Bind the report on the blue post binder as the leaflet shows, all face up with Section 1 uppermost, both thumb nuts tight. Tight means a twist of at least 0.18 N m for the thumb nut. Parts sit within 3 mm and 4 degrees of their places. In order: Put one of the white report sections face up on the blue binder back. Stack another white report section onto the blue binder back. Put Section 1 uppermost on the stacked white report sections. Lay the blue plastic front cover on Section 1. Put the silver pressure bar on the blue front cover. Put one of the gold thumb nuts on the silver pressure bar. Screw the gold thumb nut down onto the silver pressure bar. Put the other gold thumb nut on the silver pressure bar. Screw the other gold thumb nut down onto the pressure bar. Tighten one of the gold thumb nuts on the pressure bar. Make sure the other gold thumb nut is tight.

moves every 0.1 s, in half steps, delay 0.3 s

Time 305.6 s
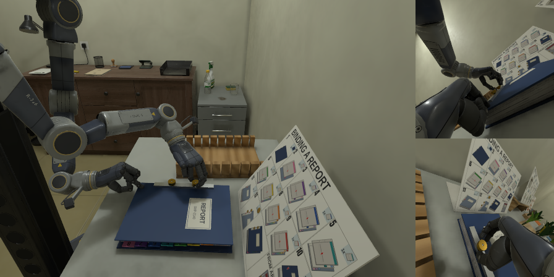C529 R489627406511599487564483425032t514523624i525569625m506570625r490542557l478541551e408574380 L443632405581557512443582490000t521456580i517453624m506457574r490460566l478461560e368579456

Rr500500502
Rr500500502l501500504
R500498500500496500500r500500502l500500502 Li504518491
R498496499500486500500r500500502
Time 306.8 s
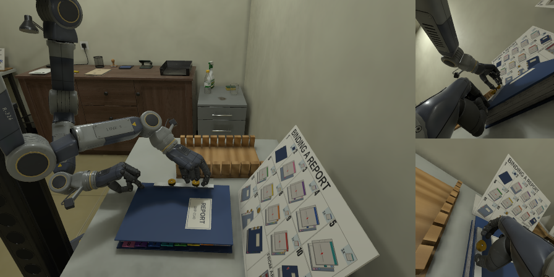C529 R489627406516599495596484477042t515518624i524575625m506576625r490540566l479539560e396579366 L443632405581557512443582490000t521456580i517452624m506457574r490460566l478461560e368579456

R501500498500440500500m500495500 Li504519491
R502500496500442500500t500504500i500496500m500495500
R502500496501442498500i500499500m500499500
R501502498500440500500t501510498i500496499m500495498r500500499l500500499
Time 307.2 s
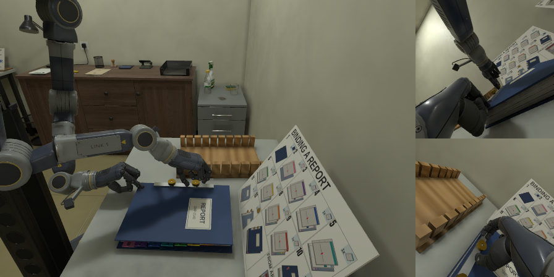C529 R489627406516599504595483527037t515521624i524573625m506573625r490540566l479539560e387580361 L443632405581557512443582490000t521456580i517452624m506457574r490460566l478461560e368579456

R503502499500444500500t500501500i500500501m500499500r500500501l501500500
R502502501503460499500t500509498i500496500m500495499r500500499l500500499
R502502501503476499500t501514496i499493499m500493498r500500497l501500497
R500502500500488500500t502524492i499487497m499488496
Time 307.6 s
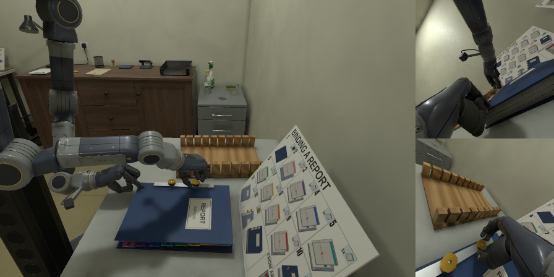C529 R489627406513599511574483565026t516528624i524569625m506568624r490540565l479539559e390580361 L443632405581557512443582490000t521456580i517452624m506457574r490460566l478461560e368579456

Rt502523492i499490497m499490496r500500497
Rt502524492i499490497m500489496r500500497l500500498
Rt502524491m500489496l500500498
Rr500500497l500501498
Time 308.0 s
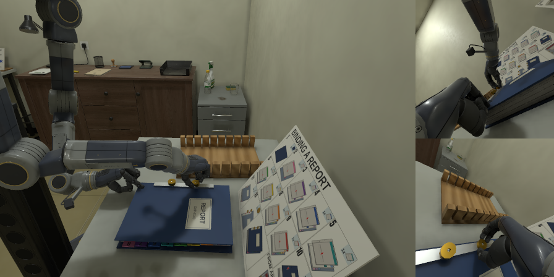C529 R489628405511598514562482576018t516531623i523564625m506563624r491540563l479539556e394580361 L443632405581557512443582490000t521456580i517452625m506457574r490460566l478461560e368579456

Rt502525491r500500497l500501498 Li504518491
Ri498490497l500501498
hold
R501500503500506500500r499501499l500501498 Li504519491
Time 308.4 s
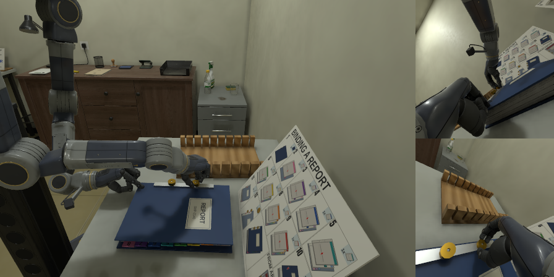C529 R489628405511598514562482576017t516531623i524564624m506563624r491540558l479540553e395580361 L443632405581557512443582490000t521456580i517452625m506457574r490460566l478461560e368579456

R501500503500516500500 Li504520490
R500502504498528499500
R501502503498534499500r500502499l500501499 Li504519491
R501502503500536500500 Li504520490
R501502503500538500500
